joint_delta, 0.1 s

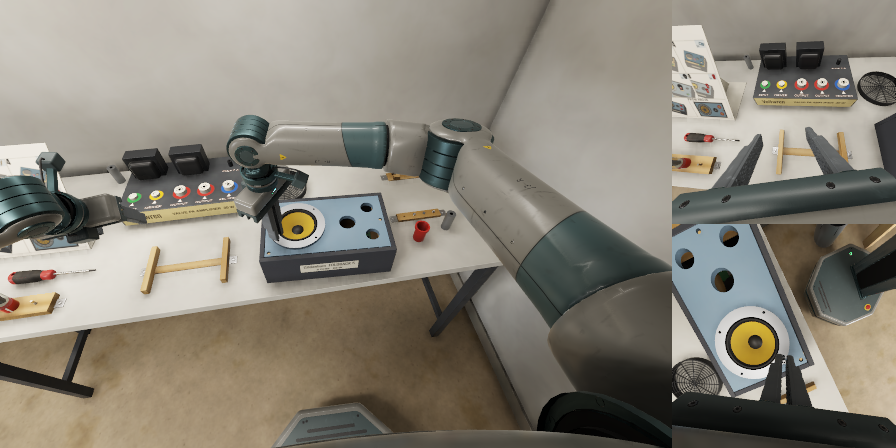R joints 76 5 -87 88 -104 91 -155, 565 90 156, 0 0 -100, -85 53 0, 8. L joints 59 72 -70 127 -137 75 72, 585 425 211, 56 14 -82, 24 -97 0, 78. Torso joints 806. Base. Camera 131 -5 724, 61 -7 -79, -11 -99 0

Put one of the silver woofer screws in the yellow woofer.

R499500499499499499500493 B500500500
